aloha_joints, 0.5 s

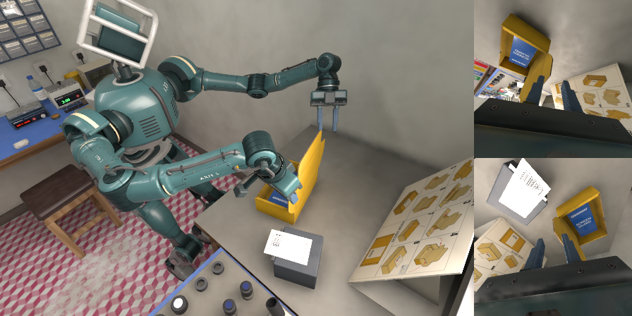R joints 96 23 -83 59 100 -82 -29, 625 -107 205, 16 34 -93, -91 42 0, 35. L joints 73 26 -31 53 73 -98 -54, 642 222 199, 19 -54 -82, 94 34 0, 35. Torso joints 307. Base. Camera 784 -533 729, -44 62 -65, 87 48 -12
[1.281, 0.448, -0.538, 0.921, 1.279, -1.708, -0.941, 0.31, 1.667, 0.406, -1.444, 1.023, 1.750, -1.424, -0.512, 0.32, 0.307, 0.000, 0.000, 0.000]

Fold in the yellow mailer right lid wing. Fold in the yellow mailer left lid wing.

[1.167, 0.428, -0.547, 0.973, 1.257, -1.620, -0.946, 0.21, 1.586, 0.380, -1.481, 1.049, 1.709, -1.319, -0.474, 0.21, 0.311, 0.000, 0.000, 0.000]
